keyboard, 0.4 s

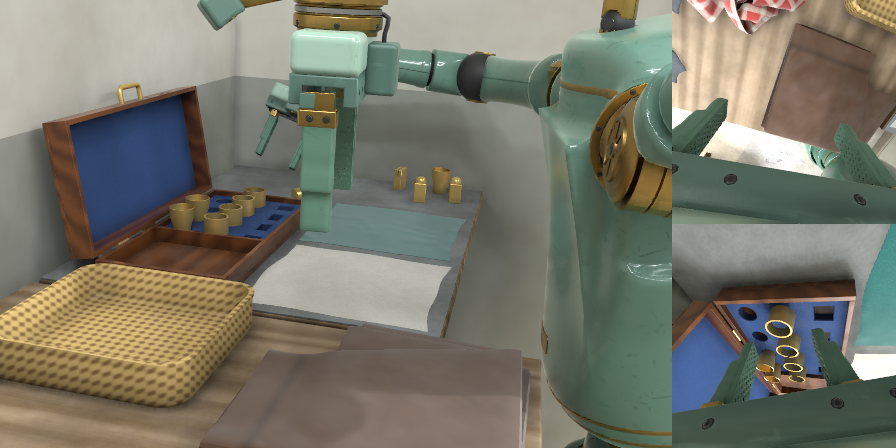R -90 304 1388, -37 86 -35, 93 30 -23, 56. L 3 152 574, 0 100 0, 14 0 99, 110. Base. Camera 411, 2 29 96, 100 -5 0

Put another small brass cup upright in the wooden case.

R> d25 f4 w30 k10 e11 j2 x1
